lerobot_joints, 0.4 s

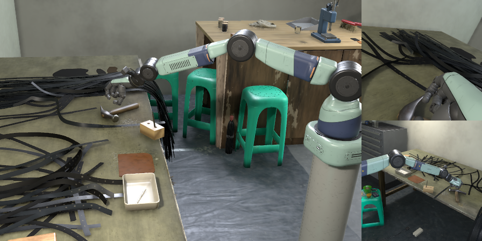R joints 36 77 0 33 -12 18 42, 760 -508 67, 42 3 -91, 45 -88 18, 13, tips 17 27 107, 17 67 108, 6 43 74, -10 40 66, -21 39 60. Camera 1002 1201 767, -28 -87 -41, -96 29 3
{"j1.pos": 35.6, "j2.pos": 77.3, "j3.pos": 0.4, "j4.pos": 33.5, "j5.pos": -11.7, "j6.pos": 17.7, "j7.pos": 42.3, "grip.pos": 13, "thumb_x.pos": 17.4, "thumb_y.pos": 27.2, "thumb_z.pos": 106.6, "index_x.pos": 17.3, "index_y.pos": 66.7, "index_z.pos": 107.5, "middle_x.pos": 6.4, "middle_y.pos": 43.5, "middle_z.pos": 74.3, "ring_x.pos": -9.9, "ring_y.pos": 40.4, "ring_z.pos": 66.1, "little_x.pos": -21.0, "little_y.pos": 39.5, "little_z.pos": 59.8}

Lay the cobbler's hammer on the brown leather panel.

{"j1.pos": 36.3, "j2.pos": 82.4, "j3.pos": 0.7, "j4.pos": 25.9, "j5.pos": -11.6, "j6.pos": 21.2, "j7.pos": 40.7, "grip.pos": 14, "thumb_x.pos": 17.4, "thumb_y.pos": 27.1, "thumb_z.pos": 106.6, "index_x.pos": 17.2, "index_y.pos": 66.6, "index_z.pos": 107.4, "middle_x.pos": 6.4, "middle_y.pos": 43.7, "middle_z.pos": 73.8, "ring_x.pos": -10.2, "ring_y.pos": 40.4, "ring_z.pos": 65.4, "little_x.pos": -20.7, "little_y.pos": 39.5, "little_z.pos": 59.9}
